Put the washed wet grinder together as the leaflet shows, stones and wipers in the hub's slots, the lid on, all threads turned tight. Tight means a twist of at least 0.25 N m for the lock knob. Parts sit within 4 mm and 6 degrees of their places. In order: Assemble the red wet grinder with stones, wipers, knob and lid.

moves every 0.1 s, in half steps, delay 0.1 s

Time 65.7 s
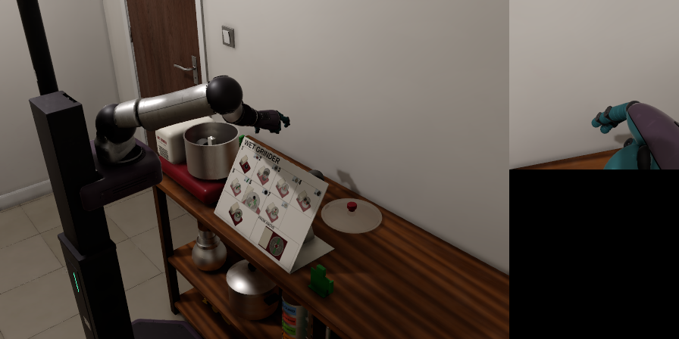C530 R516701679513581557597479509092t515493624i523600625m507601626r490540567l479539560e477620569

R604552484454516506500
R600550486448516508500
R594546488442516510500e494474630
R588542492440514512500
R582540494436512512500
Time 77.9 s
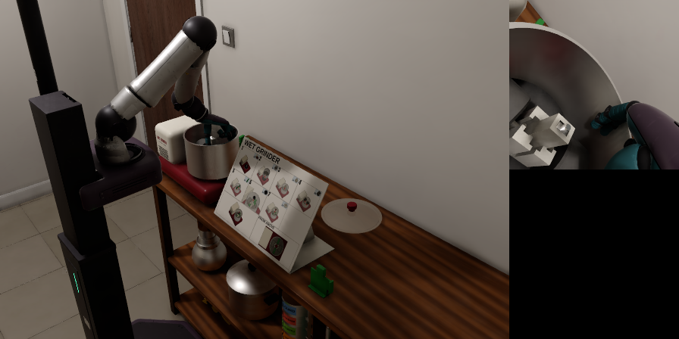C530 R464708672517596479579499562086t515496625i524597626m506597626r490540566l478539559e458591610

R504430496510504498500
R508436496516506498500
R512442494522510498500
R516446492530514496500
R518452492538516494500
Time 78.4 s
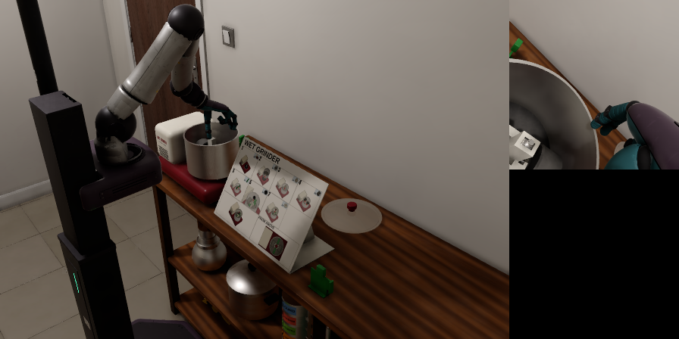C530 R466695672518598490582491557086t515496625i524597626m506597626r490540566l478539559e451582601

R522456492546520492500
R524462490550522490500e502498458
R526464490552524488500e516510464
R526464490554524484500
R526464492556524482500
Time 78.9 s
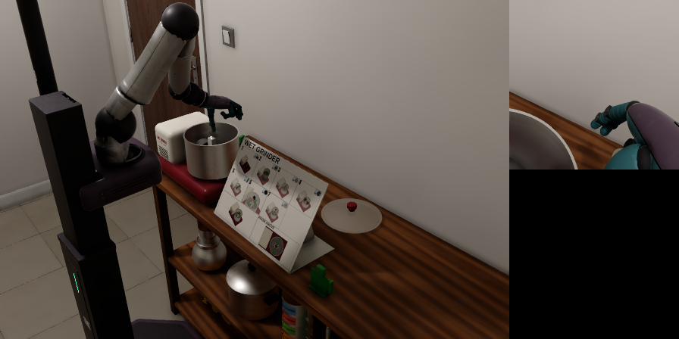C530 R472687671526594520587468536086t515496625i524597626m506597626r490540566l478539559e451581593

R526464492558526480500
R526466492556526478500
R526466492556526474500
R520472494546522476500
R510482496
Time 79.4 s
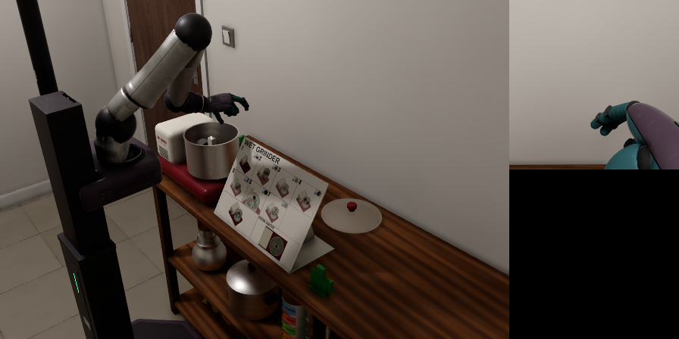C530 R478679671546575548584446503086t515496625i524597626m506597626r490540566l478539559e460589595

hold
hold
hold
hold
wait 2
B500502500
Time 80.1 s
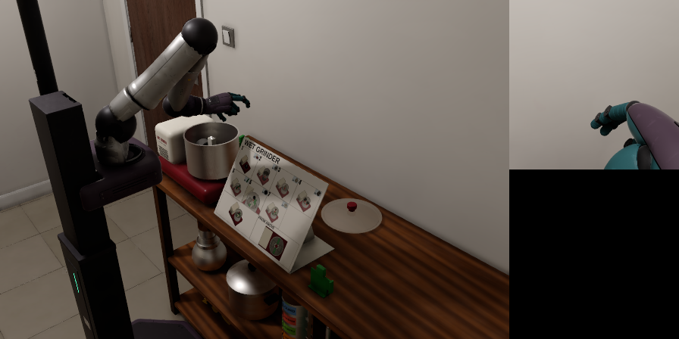C530 R479678671550571550582443498086t515496625i524597626m506597626r490540566l478539559e461591596

B500508500
R498498500 B500518500
B500528500
B501537500
B501545500
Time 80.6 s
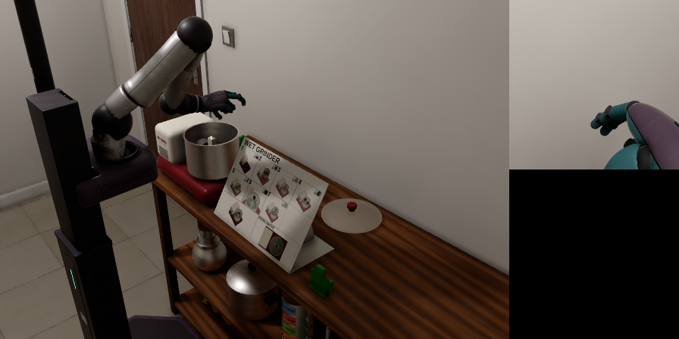C530 R472678680549571550583444498086t515496625i524597626m506597626r490540566l478539559e454591605

B501552500
B501558500
B501562500
B501566500
B501568500
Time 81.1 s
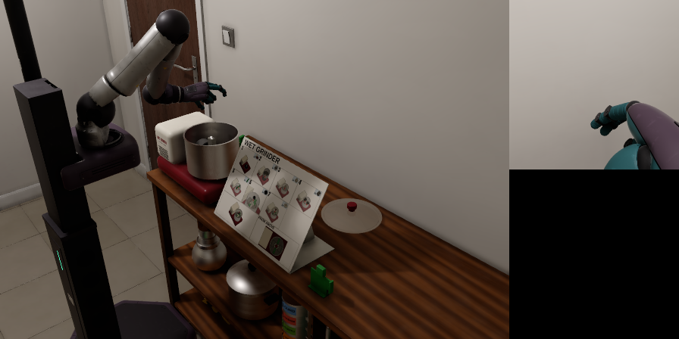C530 R452678705550571550582444498086t515496625i524597626m506597626r490540566l478539559e435591630

B501569500
B501569500
B501568500
B501564500
B500559500
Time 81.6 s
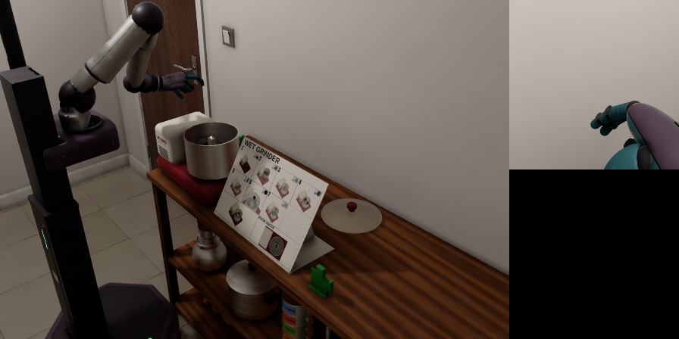C530 R429678735550571550582443498086t515496625i524597626m506597626r490540566l478539559e412591659

B500554500
B501547500
B501540500
B500531500
B500522500
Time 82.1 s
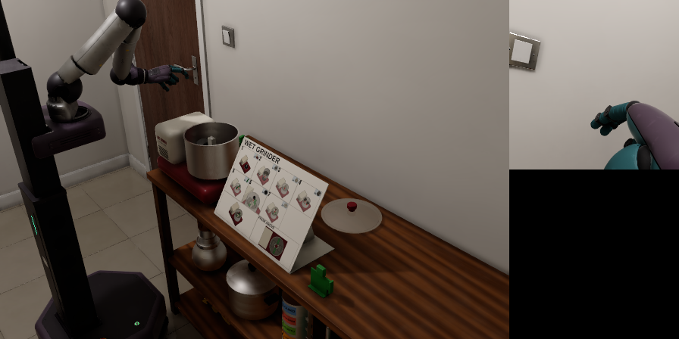C530 R414678754550571550582443498086t515496625i524597626m506597626r490540566l478539559e397591678

B500512500
hold
hold
hold
hold
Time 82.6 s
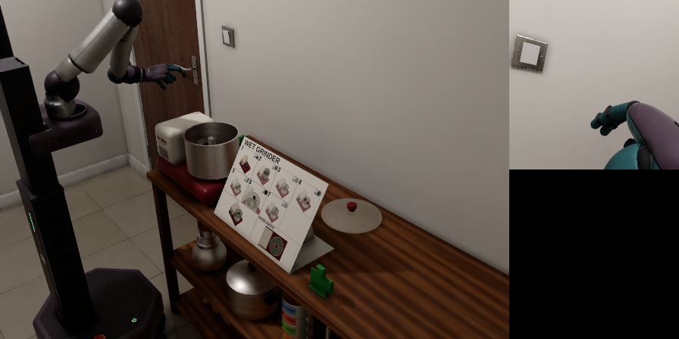C530 R413678755550571550582443498086t515496625i524597626m506597626r490540566l478539559e395591680

hold
hold
hold
R540520498500514504500t500502500i500497500m500497500
R580544496502526508500t500511500i500489500m500488500
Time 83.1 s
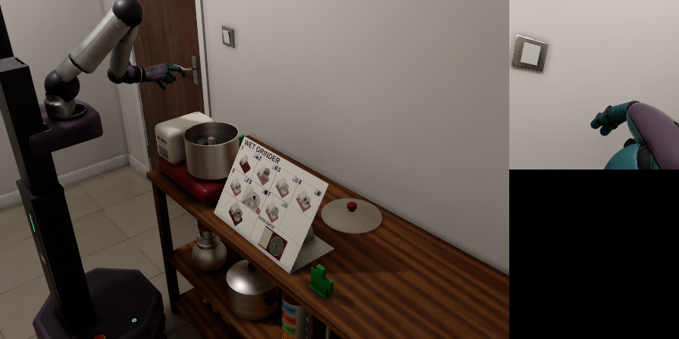C530 R414678755550571549583444497085t515497625i524596626m506597626r490540566l478539559e395591681

R614562496506534512500i500489500
R622566496510536512500t500509500i500490500m500488500e552572506
R622566496508538514500t500509500i500489500m500488500e548570504
R618564494502540516500t500509500i500489500m500488500e540566508
R616560496496540520500t500509500i500489500m500493500
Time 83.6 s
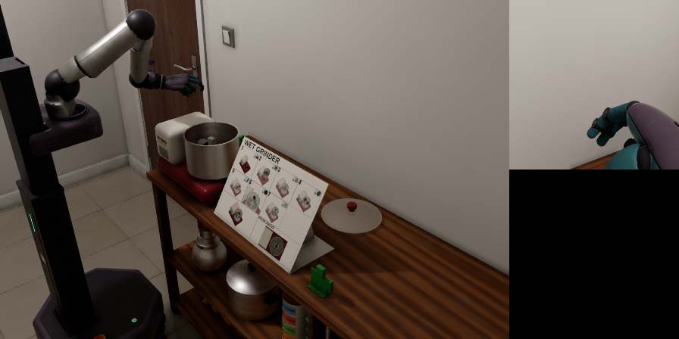C530 R439692755555574539584453473049t515513625i524578626m506576626r490540566l478539559e405605682

R612558498492538522500t500509500i500494500m500494500
R606552500486538524500t500502499i500497499m500497499
R600550500480538528500t501514497i499491498m500490497r500500498l501500498
R594544502472536532500t500505499i500497499m500498499r500501500l501500500
R590542502468536538500t501513497i500494499m500495499r500501498l500500499e514560552
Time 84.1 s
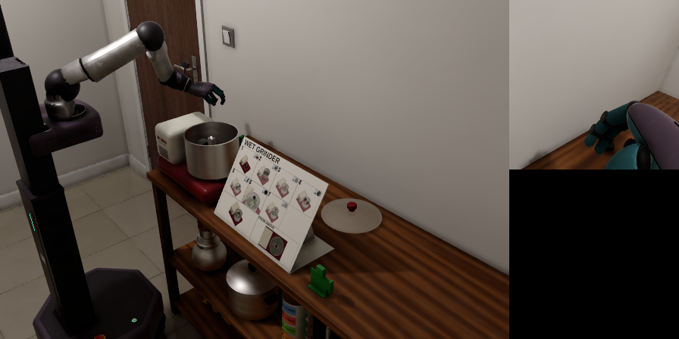C530 R462704754547587515581463454024t516527623i523566624m506566624r490540565l479539558e409615688

R584538504462534540500t499497501i501504501m500504502r500500501l500500501e512572562
R576536504460532544500
R564530504460528544500
R556526504460526542500
R540518500470518532500
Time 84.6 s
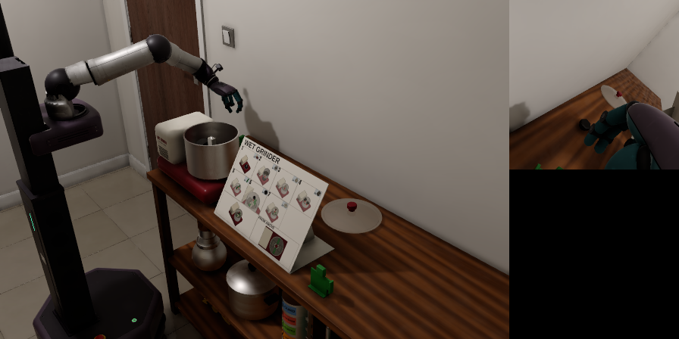C530 R476712754518596480579474445031t515524624i524570625m506570626r490540566l479539559e410632704

R520508500482510518500t500499500
R508500496
hold
hold
hold
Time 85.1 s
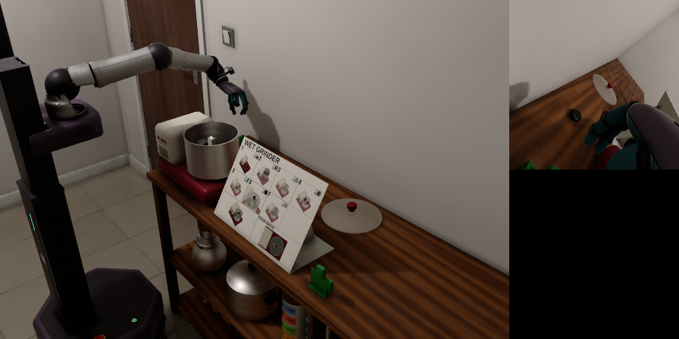C530 R479713754509596472579476443031t515523624i524570625m506570626r490540566l479539559e409638710

R502530488
R504560478
R506580472
R508582472
R508582472
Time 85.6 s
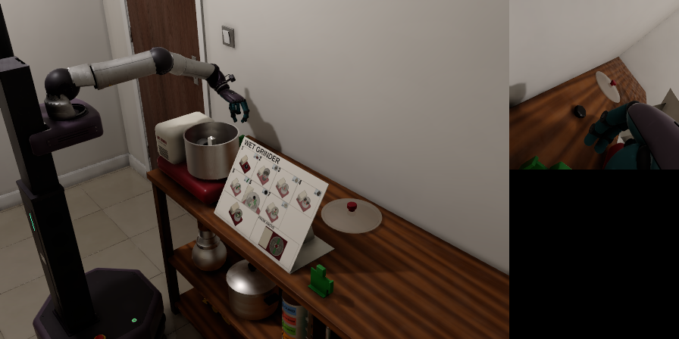C530 R480725750509596472579476443031t515523624i524570625m506570626r490540566l479539559e409644710

R506580472
R506574474
R504560478
R502538486
R500518492
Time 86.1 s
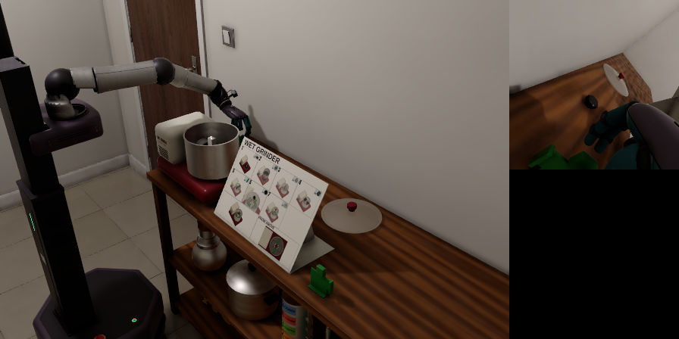C530 R481739746509596472579476443031t515523624i524570625m506570626r490540566l479539559e410653709

hold
hold
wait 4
R496498500
hold
hold
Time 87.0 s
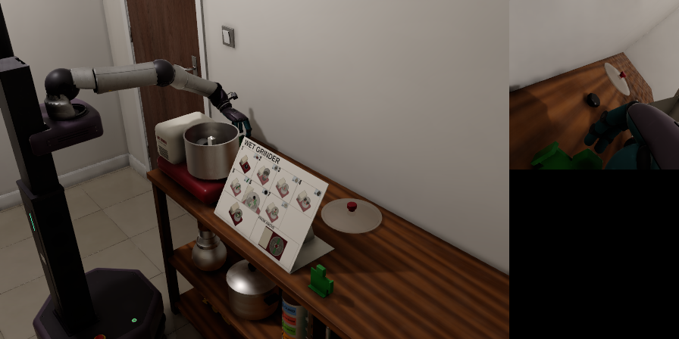C530 R481740746509596472579476443031t515523624i524570625m506570626r490540566l479539559e410654709

hold
hold
R500498496t500511500i500488500m500488500
Rm500487500
Rt500511500i499494500m500494499
R498496496t500503500i499496500m500497499
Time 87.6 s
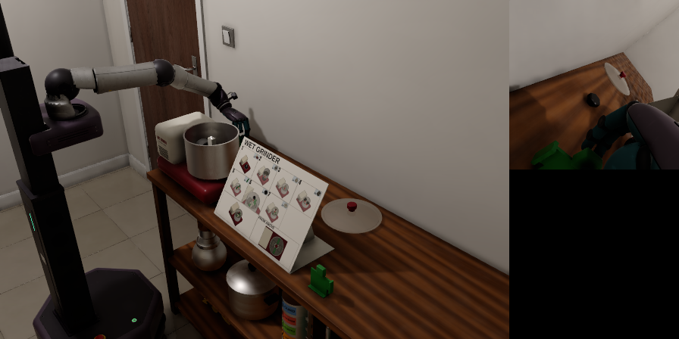C530 R481740745509596472579476443012t515533625i524560626m506560626r490540566l479539559e410653709

R498482496t501505498i499496499m500495498
R498464498t502516494i498489496m500488495r500500498l500500498
R500446498t503526488i498487494m499486493r500500497
R498434500t502524490i498489496m499489495r500500497l501500497
R498426498i498489496m499489495r500500497
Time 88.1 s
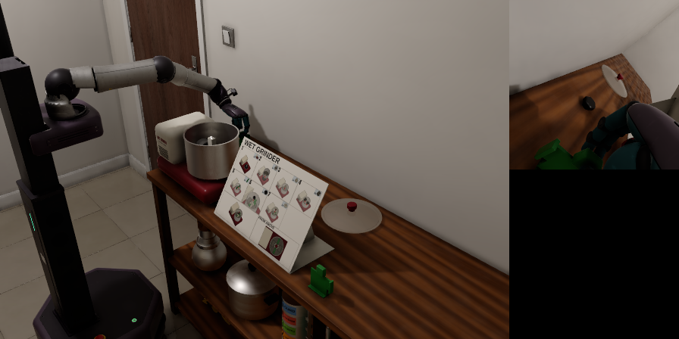C530 R481733745510596472579475443008t515534624i523558625m506557625r490540563l479539557e411648707

R498422498i498488496r500500497l501501498
R498442498t502522491r500500497l500500498
Rt502521492i498489496m500490496r500500497l500500498
Rt501520493i498490496l500500498
R500496498t501518493i499491496m500491496r500501498l500501498
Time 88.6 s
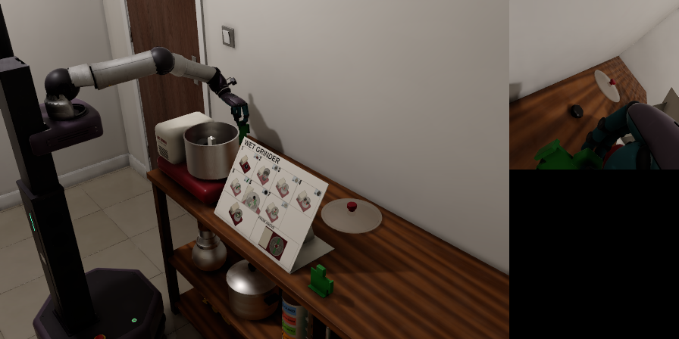C530 R481723745509596472579476443009t515534624i523558625m506557625r490540559l479540554e411641705

Rt501517494i499492497r500501498l500501498
Rt501516495m499492497
R494476486500502500500i499493498r499501499l500501499
R484440468500504502500l500501499
R474406448502506502500m500493497r499501499
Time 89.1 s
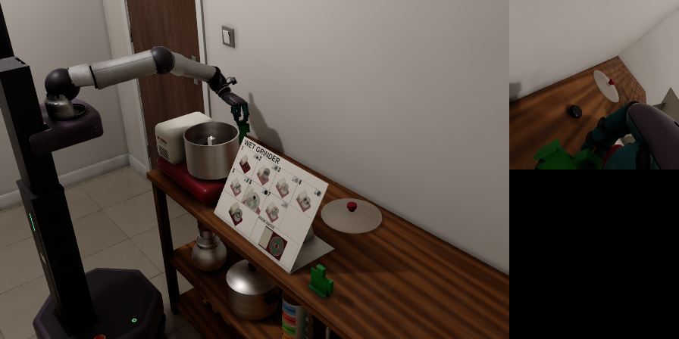C530 R481719744509596472578476442009t515533624i524557625m506557625r490541557l478541551e412637703

R468388436502506502500t501515495i498494498r500502499
R466386434502506502500t501514495m500494497e496406422
R468386436i499494498
R468392440500506502500t500513496
R470396442500506502500t501514495
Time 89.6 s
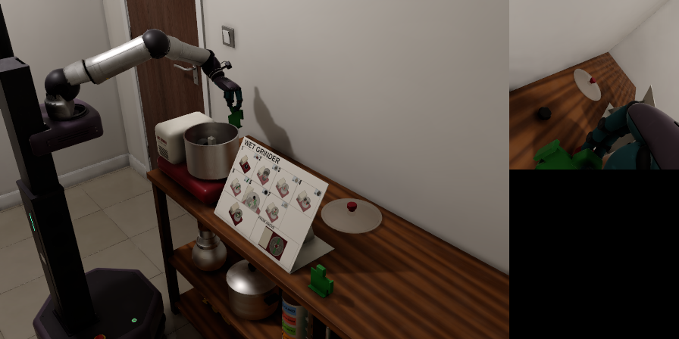C530 R474696731507596473576477439009t515533624i524558625m506558625r490543556l478542551e410617687

R468406442t501516495m500493497
R468416440502506502500
R468432436502506502500
R466446430502506502500
R462458424502506502500
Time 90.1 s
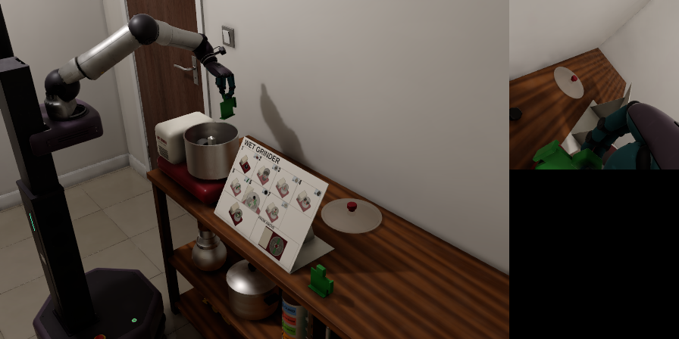C530 R468680718505596474574478436009t515533624i524558625m507558625r490543556l478542551e404603675

R456470416502508504500e468458430
R452482406502510504500t501514495m499493497
R448492398502510504500
R446498394502510502500
R444504392502510502500
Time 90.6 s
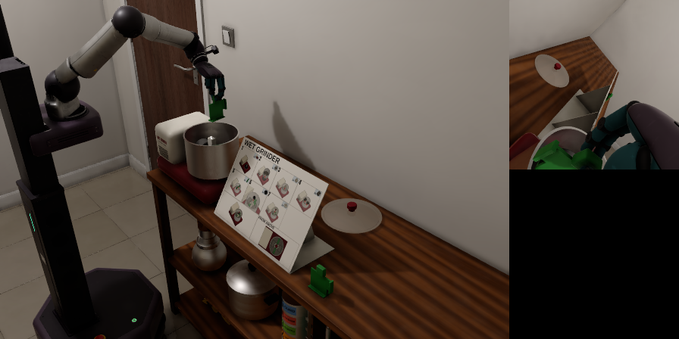C530 R458676699502597475570481431009t515533624i524557625m507558625r490543556l478542551e396593659

R448512396502510502500t501515495
R450522406502508502500t501516495e462480440
R456532418502506502500
R460540432502506502500
R466546444
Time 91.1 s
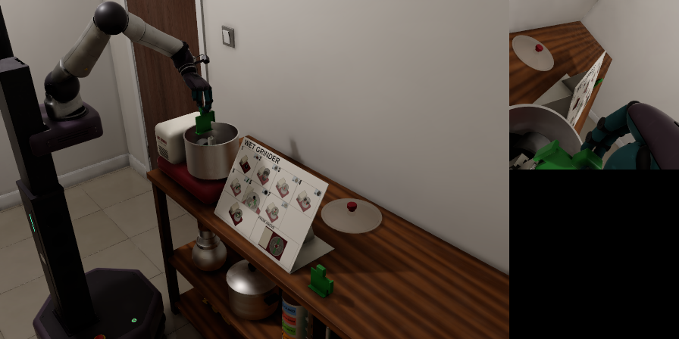C530 R449682680500597477566483427009t515533624i524558625m507558625r490543556l478542551e388588647

R470552462
R478544478
R486528490
hold
hold
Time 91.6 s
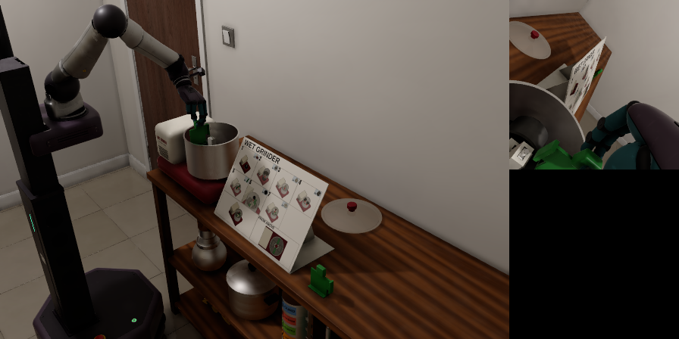C530 R445690675499597477566483426009t515533624i524558625m507558625r490543556l478542551e389590645

hold
R494514502490504494500t501515495
R488532506482506488500
R486552514476506482500
R488560518476502480500
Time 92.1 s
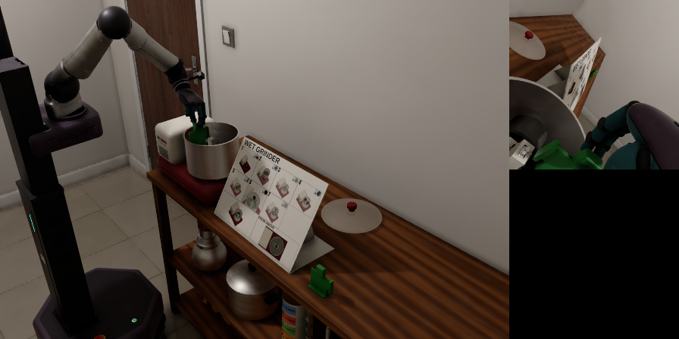C530 R444694675503595470563474426009t515533624i524558625m507558625r490543556l478542551e394593650

R492558514482500486500e558556546
R496552508
R498536502
R500522498
R502510496
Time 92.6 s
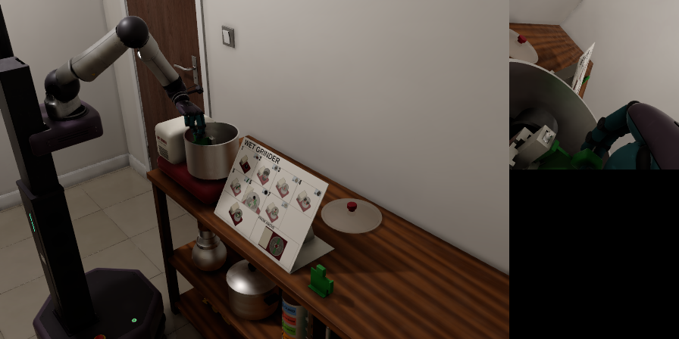C530 R443704677509592462561465429009t515533624i524558625m507558625r490543556l478542551e402602656

R502504496
R500502498
R500502500
R496502504
R494502506
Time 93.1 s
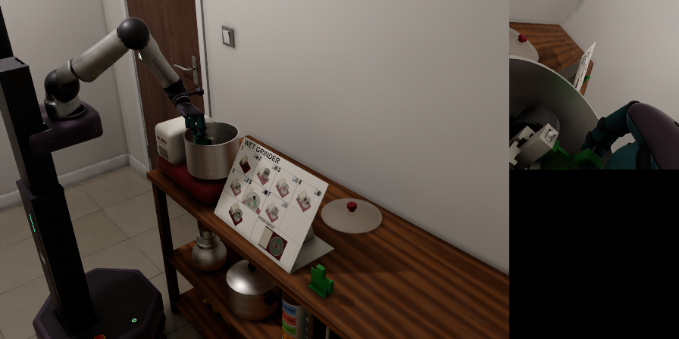C530 R444705676509592462561465429009t514533624i524558625m507558625r490543556l478542551e403603656

R492502508
R492502508
R498500502508500506500
R504500494516500512500
R510498486522500516500
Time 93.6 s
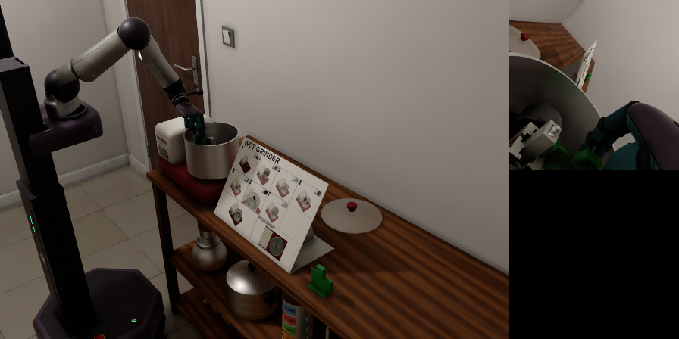C530 R443705677506594465561469428009t515533624i524558625m506557625r490543556l478542551e402602655

R512498482522500516500
R512502484516500514500
R510504486510500508500
R504502492506500504500
hold
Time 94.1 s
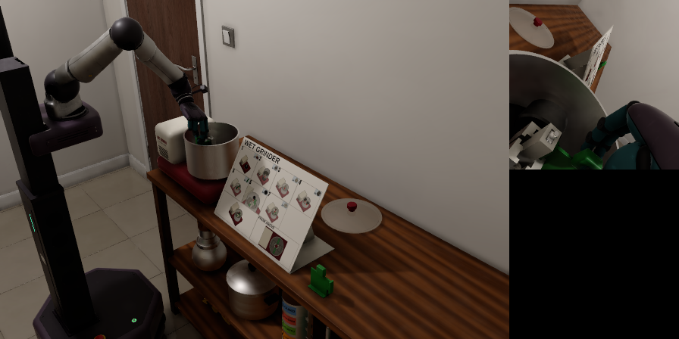C530 R445706675498597475564482425009t515533624i524558625m507558625r490543556l478542551e399601648

hold
hold
R498510498
R498520498e512520496
R496532500
